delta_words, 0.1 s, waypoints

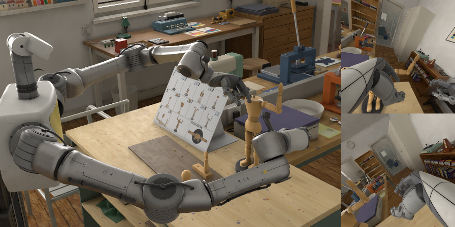R 351 658 1287, 0 39 92, 100 0 0, 39, tips 14 23 134, 26 78 136, 7 78 135, -11 43 71. L 228 608 1460, 43 60 -68, -83 -4 -56, 18, tips 15 -27 134, 16 -75 136, 6 -47 80, -11 -43 71. Base. Camera 939, -2 40 91, 100 5 0

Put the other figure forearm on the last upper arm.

R right 0 tipaway 0t500500500i500501499r500500500 L left 37 down 39 away 11 cw 3 close 1t500500500i500500500m501500500r500500500 B501499500
